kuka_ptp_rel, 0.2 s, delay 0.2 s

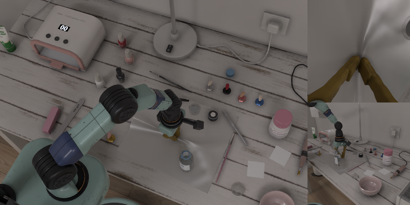R joints 30 61 85 -1 34 -112, 354 -172 764, -1 0 -100, -99 13 1, 0. Torso joints 698. Camera -107 -444 1995, 39 27 -88, 41 -91 -10

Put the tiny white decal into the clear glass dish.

PTP_REL {A1 -0.04, A2 -0.34, A3 0.00, A4 0.01, A5 0.34, A6 0.04}
